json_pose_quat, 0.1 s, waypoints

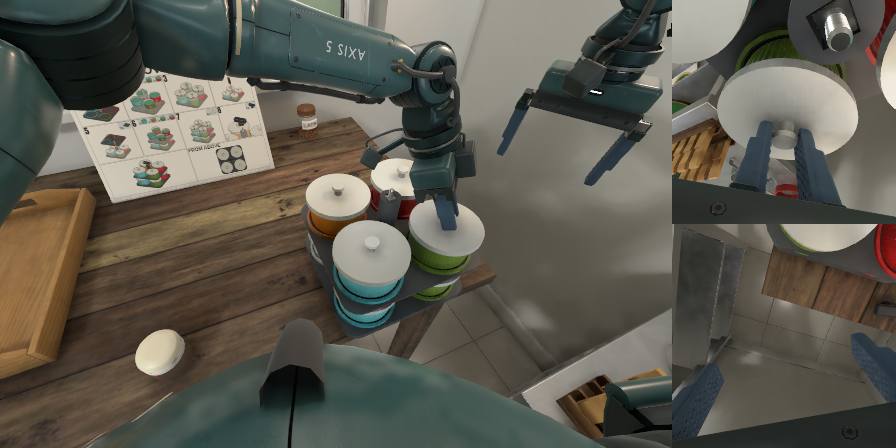R 419 -360 248, 0 0 -100, 70 71 0, 110. L 381 -215 182, -20 -37 -91, 88 -48 1, 20. Base. Camera 108 -9 486, 67 -7 -74, -11 -99 0
{"right": {"position": [0.419, -0.360, 0.248], "rotation": [0.002, -0.381, -0.925, -0.001], "gripper": 0.110}, "left": {"position": [0.381, -0.215, 0.182], "rotation": [0.113, 0.840, 0.497, -0.185], "gripper": 0.020}, "base": [0.000, 0.000, 0.000]}

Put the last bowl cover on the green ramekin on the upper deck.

{"right": {"position": [0.419, -0.361, 0.247], "rotation": [0.003, -0.381, -0.925, 0.000]}, "left": {"position": [0.381, -0.215, 0.181], "rotation": [0.109, 0.842, 0.494, -0.188], "gripper": 0.036}}
